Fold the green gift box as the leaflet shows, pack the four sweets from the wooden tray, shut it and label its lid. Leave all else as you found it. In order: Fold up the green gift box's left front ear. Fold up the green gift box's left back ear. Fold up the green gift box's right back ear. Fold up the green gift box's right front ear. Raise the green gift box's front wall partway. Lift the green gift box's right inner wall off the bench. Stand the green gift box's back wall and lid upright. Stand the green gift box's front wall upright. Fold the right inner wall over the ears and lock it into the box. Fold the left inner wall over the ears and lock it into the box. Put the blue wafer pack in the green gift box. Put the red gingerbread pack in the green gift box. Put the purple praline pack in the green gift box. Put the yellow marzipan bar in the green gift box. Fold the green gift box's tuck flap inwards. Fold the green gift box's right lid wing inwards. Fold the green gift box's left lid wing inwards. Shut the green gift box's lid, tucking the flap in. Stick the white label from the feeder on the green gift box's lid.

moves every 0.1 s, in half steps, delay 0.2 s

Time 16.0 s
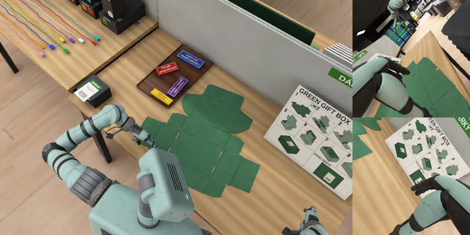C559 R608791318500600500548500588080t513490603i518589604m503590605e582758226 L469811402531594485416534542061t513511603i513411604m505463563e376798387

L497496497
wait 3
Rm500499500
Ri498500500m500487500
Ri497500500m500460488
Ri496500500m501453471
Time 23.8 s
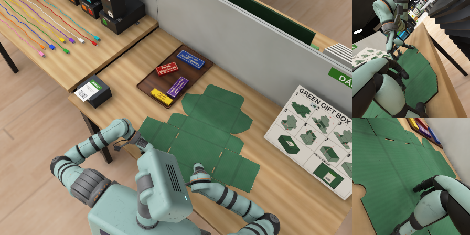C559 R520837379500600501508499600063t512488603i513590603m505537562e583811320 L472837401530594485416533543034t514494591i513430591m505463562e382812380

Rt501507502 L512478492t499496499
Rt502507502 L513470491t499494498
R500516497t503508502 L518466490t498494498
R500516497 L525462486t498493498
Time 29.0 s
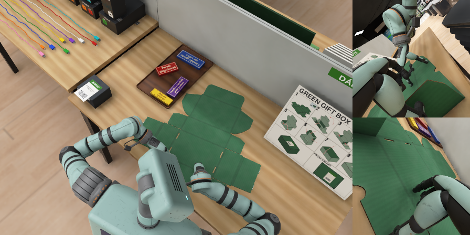C559 R521836379500600501508499600061t513489603i513588604m505537562e583811321 L486822394531594485416534542032t513491591i513430591m505463562e389810389

hold
hold
Rt504513503
Rt504512503
Rt504511503
Rt504510502
Rt504510502
Ri502486503
Rt504510502
Rt504509502
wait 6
R510496521t504508502 L521500537e530504519
R524478546 L540500574e555502539
R537478571t501503501 L542502591500498500500e558496542
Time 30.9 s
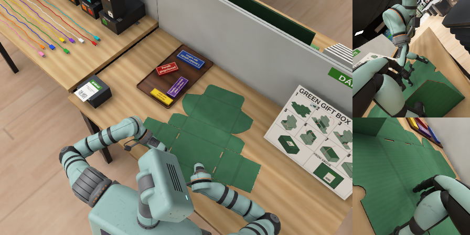C559 R521836380500600500508500600059t514490603i513587604m505537562e583811321 L486822395531594485416534542032t513491591i513430591m505463562e389810389

R544486584t497496499i499508499 L532506592e554492535
R546492587t496494499i498513498 L516510592e547490530
R546492587t497494499i498512497 L506516593e545488527
R546494590 L500520595e548486528
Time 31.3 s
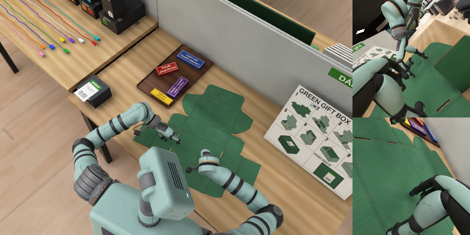C559 R530833397500600499508501600052t515494604i514580606m505537562e584805326 L494824415531594484416535542032t513491591i513430591m505463562e401810398

R547496591503498500500 L502520597e553484528
R546500587 L502522597
R541504575 L502524594
R525516544 L500528577
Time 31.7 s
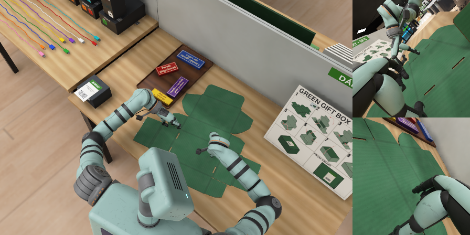C559 R540833417500600499507501600059t513490603i513587605m505537562e582799333 L495829436531594484416535542032t513491591i513430591m505463562e411806404

R509526513 L499534554
R500518500 L499530527
R499510496 L500522506
R500510497 L500514500
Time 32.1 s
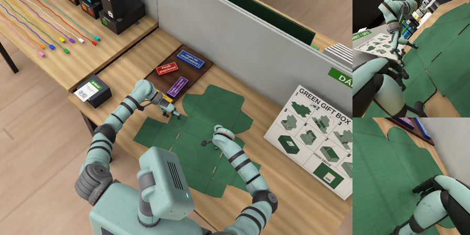C559 R544836425500600500507500600060t513489603i513587604m505537562e579798337 L495836452531594484416535542032t513491591i513430591m505463562e423802409

Ri501502499
hold
hold
Ri501503499 Lt500501500
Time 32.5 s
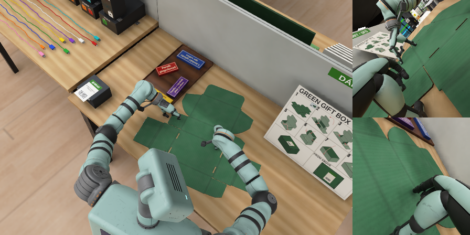C559 R544836425500600500507500600060t512489603i512588604m505537562e579798337 L494837452531594485416534542031t513490591i513430591m505463562e425802409

Rt501501500
hold
Ri501503499
Lt500502500
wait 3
Rt501502500
Ri501502499
Rt501503500
Rt502503500
Rt502505501
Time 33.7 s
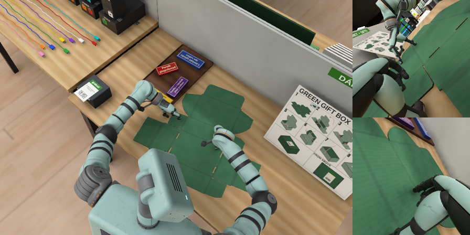C559 R544836425500600500507500600061t513489602i513589604m505537562e579798337 L494837452530594485416534542031t513491591i513430591m505463562e425802409

Rt502506502i501503499 Lt500502500
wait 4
Rt501505501 L500506500e515510495
Rt501504500 Lt499502500e525522489
Le532526485
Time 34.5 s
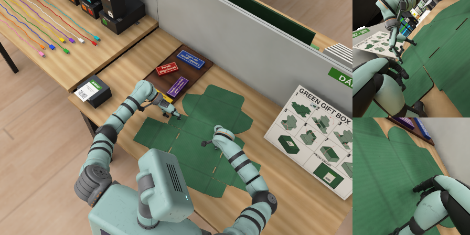C559 R544836425500600500507500600061t513490603i513589604m505537562e579798337 L495837452530594485416534542031t513491591i513430591m505463562e425802409

Le537524484
Rt501505501 Le538520486
Lt499503500e532514488
Ri500501499
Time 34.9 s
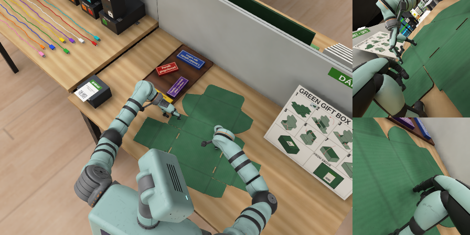C559 R544836425500600500507500600060t513490602i513590604m505537562e579798337 L495837452531594485416534542031t513491591i513430591m505463562e431806407

hold
hold
hold
hold
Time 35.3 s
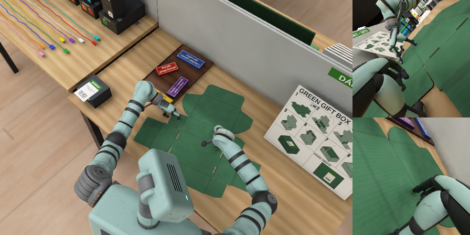C559 R544836425500600500507500600060t513490602i513589604m505537562e579798337 L495837452530594485416534542032t513491591i513430591m505463562e434808405

hold
Rt500505501
L506504498
L512502495
L516502491
L519502489
L515502493t500499499
Ri501503498 L509502495
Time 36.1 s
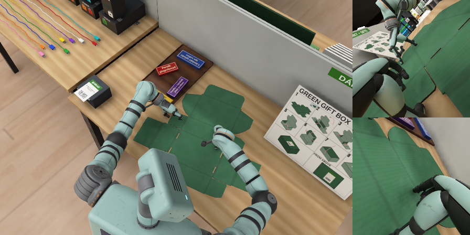C559 R544836425500600500507500600060t513490602i513588604m505537562e579798337 L496837451530594485416534542034t512493591i513430591m505463562e435809405

Rt501505501 L509498495t501497499
Ri501503498 L509490495
Ri501504498 L510482494t501496499
Rt502505501i501504498 L513474491t501495499
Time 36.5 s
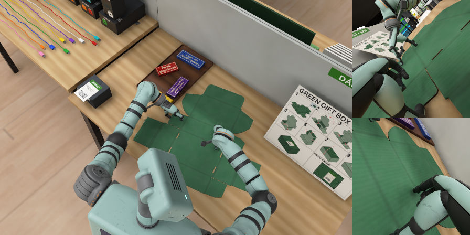C559 R544836425500600500507500600060t512490602i512588604m505537562e579798337 L498837450530594485416534542035t512494591i513430591m505463562e436809404

Ri502505497 L516468488t501494498
Rt504505501i502505497 L521464487t500494498
Ri503505497 L527460485t500494498
Rt506504501 L534460481t500495498
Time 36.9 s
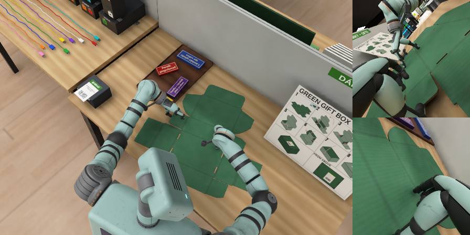C559 R544836425500600500507500600060t510490602i512589604m505537562e579798337 L499832450530594485416534542034t513493591i513430591m505463562e435808405

Rt507504501i503505497 L544466478
L551472474
Rt508504501i502504498 L555488471
Rt509503501i501503498 L555502471t501502500e536510487
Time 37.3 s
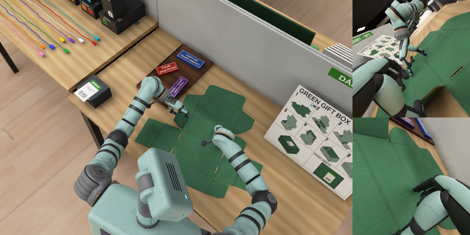C559 R544836425501600499507501600060t510491602i513591603m505537562e579798337 L506822446530594486416534542028t512487590i513430591m505463562e438806406

Ri501503498 L555520471t501504501e542514482
Rt509503501i500503498 L557536472t502507501
Ri500503498 L555540471t501507501
L546540474
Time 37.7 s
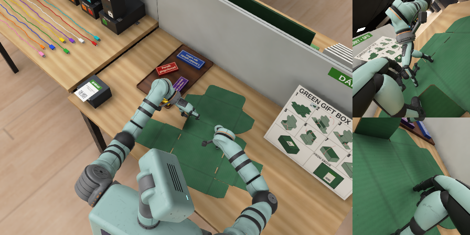C559 R545836425500600499506501600061t511491602i514591603m505537562e579798337 L518824440530594485416534542028t513487590i513430591m505463562e446809403

Rt509504501i499503498 L535544480t500503500
Ri499503498 L522544486t500502500
Rt510504501 L510528494
Ri499503498
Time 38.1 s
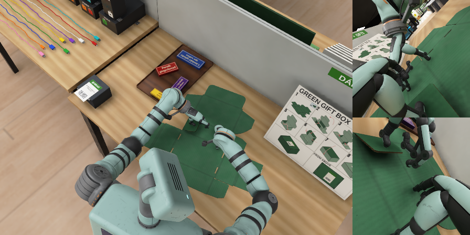C559 R545836425500600499506501600061t511490602i514591603m505537562e579798337 L527832436531594485416534542033t513492591i513430591m505463562e451811399

Rt509503501i500502498
Ri500502498 Lt500500499
Ri500502498
hold
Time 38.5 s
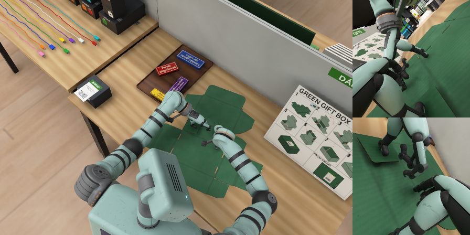C559 R545836425500600499506501600061t513490603i513591603m505537562e579798337 L528835435530594485416534542033t513492591i513430591m505463562e452811399

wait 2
Rt507503500
Ri501503498
Ri501503498
Ri501502498
Rt507503500i501502498 Lt499500500
Rt505503500 L502504499
L497490500
L488472505
Rt504504501 L475456511
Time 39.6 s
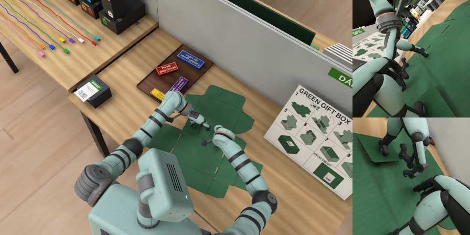C559 R545836425500600499506501600061t514490602i513591603m505537562e579798337 L528835435530594485416534542032t513491591i513430591m505463562e451811399

Ri500502498 L462452517
Rt503504501 L453462522t501500500
Rt503504501 L450474525
Rt503504501 L450480525
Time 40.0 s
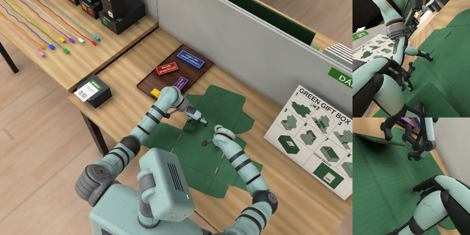C559 R545836425500600499506501600061t515490602i513591603m505537562e579798337 L523827438531594485416534542032t512491591i513430591m505463562e448810401

L456484522
Rt502504501i499502499 L472492514
hold
hold
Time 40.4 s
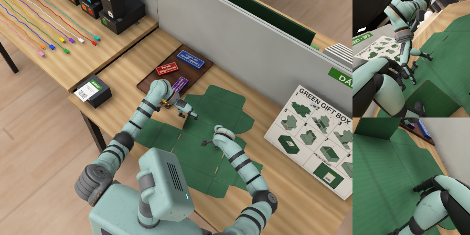C559 R545836425500600499507501600061t514490602i513591603m505537562e579798337 L512822443531594485416534542032t513491591i513430591m505463562e441808405

Ri500501499
hold
Ri501501499
hold
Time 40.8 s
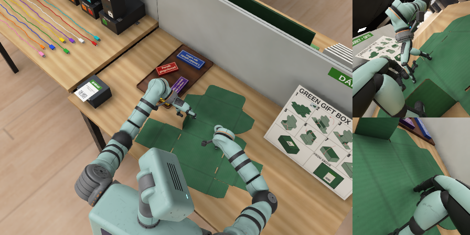C559 R544836425500600499507501600061t514490602i512591603m505537562e579798337 L511822444531594485416534542032t513491591i513430591m505463562e440807405

Ri501502499
hold
hold
hold
Ri501502498
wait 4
Ri500502498
hold
hold
Rt502504500i501502498
Ri501502498
Ri501502498
R500506497503496500500t500506503i500497501 L502490499500498503500t501503503i500496504
R508496493505484503500t500511500i500490501 L506464495500492506500t500508509i500490511
R512486490510472505500t499518492i500487497 L512450490502484509500t500511513i500486513e503494503
R517480486511466506500t497517488i500489495 L514464485503476513500t498514509e503504497
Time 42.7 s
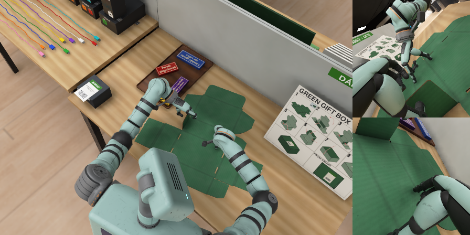C559 R545836425500600500504500600060t515490603i513589604m505537562e579798337 L512821443530594485415533540035t513493593i513428594m505463562e441807405

R517474486511466506500t499508491i500490488 L515484484502472514500t501511504
R517474486510466505500t500502495i500496494 L512496487503470516500t500507500i500497499
R518476487510466505500t500501497i500496494 L511500488503470516500i500497499
R519478489510466505500t500505499i500496500 L511502488502470517500
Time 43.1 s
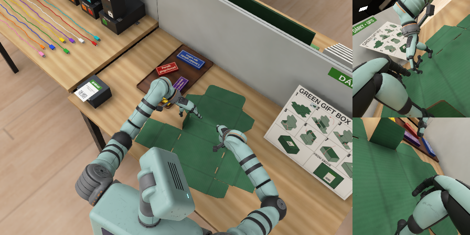C559 R548832423495600507479493598033t513508593i513572596m505537562e586797331 L515815441522597492406523524057t513508604i513415605m505463562e440808405

R521482487508466506500t500499500i500501500 L512504487502470517500
R524486488508466506500t500501500i500498499 L511506488502470514500
R524490488510466505500t500507499i501491497m500500498 L511508488502470514500
R526490488510466505500t500499499i500499497m499500500 L509510489500468513500
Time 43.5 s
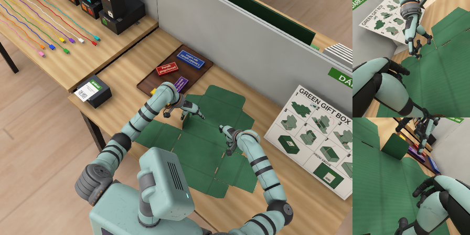C559 R553828421487599511453484587031t513510592i513570594m505537562e591795326 L517817439509600498400509499060t513510603i513412604m505463562e439809404

R528492486510466505500t500503499i500498500m500500499 L508514491501468510500
R526494488510466505500t500497499i500504499m500500501 L505518493501468507500
R526494488508466506500t500497500i500503499 L505522496501466504500e508518482
R528494486508466506500 L503526497500466503500e510522478
